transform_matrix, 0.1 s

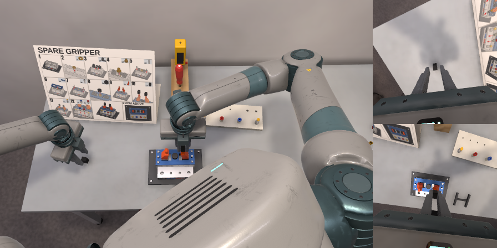R 415 -73 154, 0 0 -100, -29 -96 0, 14. L 531 273 53, 0 0 -100, 86 -51 0, 34. Base. Camera 72 36 1053, 42 -15 -90, -31 -95 1
right matrix: 0.958 -0.287 0.001 0.415 -0.287 -0.958 0.000 -0.073 0.001 -0.001 -1.000 0.154; gripper: 0.014
left matrix: 0.509 0.861 0.002 0.531 0.861 -0.509 -0.002 0.273 0.000 0.003 -1.000 0.053; gripper: 0.034
base: 0.000 0.000 0.000

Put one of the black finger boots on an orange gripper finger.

right matrix: 0.958 -0.287 0.001 0.415 -0.287 -0.958 0.001 -0.073 0.001 -0.001 -1.000 0.148; gripper: 0.008
left matrix: 0.509 0.861 0.002 0.531 0.861 -0.509 -0.001 0.273 0.000 0.002 -1.000 0.053
